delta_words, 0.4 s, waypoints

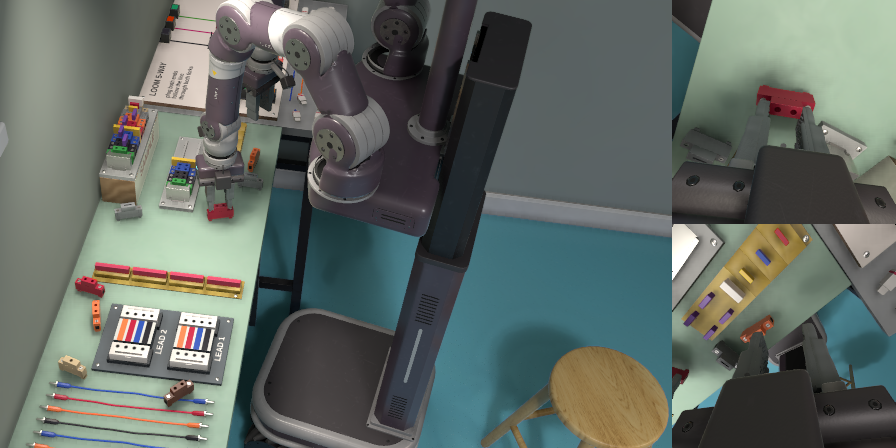R -40 1256 1554, 0 100 0, 59 0 81, 37. L -109 1329 1319, 0 100 0, -96 0 -27, 29. Base. Camera 1378, 8 72 69, 99 -11 0

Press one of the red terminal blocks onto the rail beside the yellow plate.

R right 0 L left 13 up 60 away 21 cw 6 close 29 B500500500
